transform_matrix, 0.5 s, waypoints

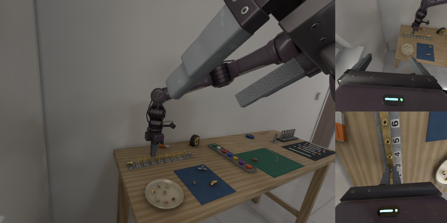R 437 -540 41, 0 0 -100, -17 99 0, 8. L 495 -24 413, 30 -68 -67, -94 -32 -9, 110. Camera 601 123 425, -30 -93 -23, -95 28 11
right matrix: -0.986 -0.166 -0.001 0.437 -0.166 0.986 -0.002 -0.540 0.001 -0.002 -1.000 0.041; gripper: 0.008
left matrix: 0.153 -0.942 0.298 0.495 -0.663 -0.321 -0.676 -0.024 0.733 -0.094 -0.674 0.413; gripper: 0.110

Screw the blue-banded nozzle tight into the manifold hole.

right matrix: -0.977 -0.211 0.001 0.437 -0.211 0.977 0.001 -0.539 -0.001 0.001 -1.000 0.041; gripper: 0.023
left matrix: 0.153 -0.942 0.298 0.495 -0.663 -0.321 -0.676 -0.023 0.733 -0.094 -0.673 0.414
